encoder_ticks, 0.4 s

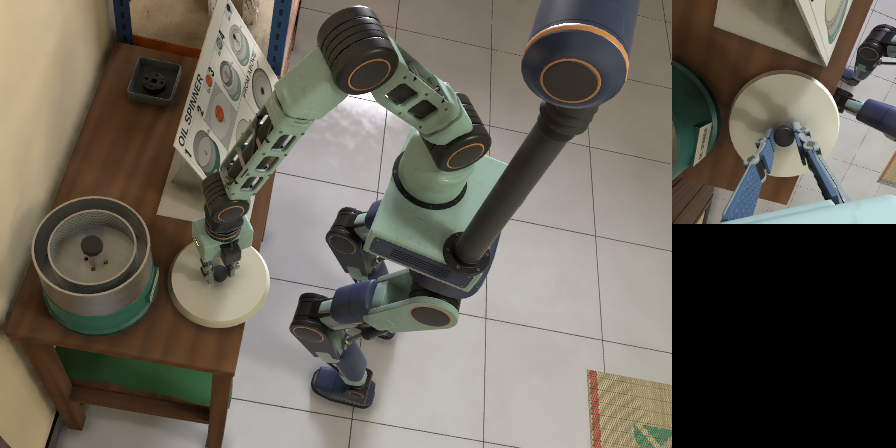R joints -41 37 0 119 0 24 85, 344 274 51, 0 0 -100, -69 -72 0, 30. Torso joints 335. Base. Camera 122 874 1375, 3 -52 -86, -93 -33 17
1579,2468,2048,3402,2048,2325,3014,30,335,0,0,2048

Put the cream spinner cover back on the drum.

1579,2441,2047,3406,2050,2347,3013,0,335,0,0,2048
